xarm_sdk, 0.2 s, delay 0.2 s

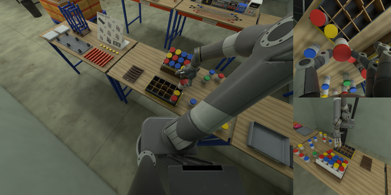R 491 -156 185, 4 1 -100, 97 22 5, 47, tips 0 -37 175, 30 95 176, 0 34 178, -30 94 176. Base. Camera 3 157 857, 45 0 -89, 0 -100 0
arm.set_servo_cartesian([490.8, -155.9, 184.8, 177.4, 0.0, 102.7])
arm.set_gripper_position(263)
arm.move_thumb(0.0, -36.9, 175.4)
arm.move_index(30.3, 94.6, 176.0)
arm.move_middle(0.0, 33.6, 177.6)
arm.move_ring(-30.3, 94.4, 176.4)
base.move(0.0, 0.0, 0.0)

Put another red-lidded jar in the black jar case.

arm.set_servo_cartesian([490.8, -153.2, 176.4, 177.3, -0.2, 102.6])
arm.set_gripper_position(179)
arm.move_thumb(0.0, -17.9, 170.2)
arm.move_index(30.3, 94.8, 175.9)
arm.move_middle(0.0, 4.1, 168.4)
arm.move_ring(-30.3, 94.5, 176.3)
